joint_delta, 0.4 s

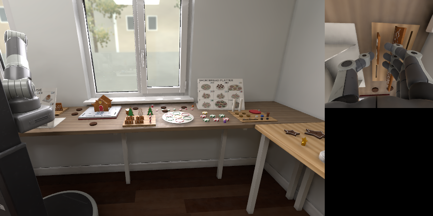R joints -48 43 18 83 -35 63 32, 396 555 123, 6 2 -100, 92 38 6, 24, tips 0 -25 176, 30 22 178, 0 22 178, -30 22 178. Torso joints 765. Base. Camera -480 -961 505, 90 31 -32, 32 -95 -1

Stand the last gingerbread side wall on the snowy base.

R499508498501501490505497t500502500i500500500m500499500r500499500
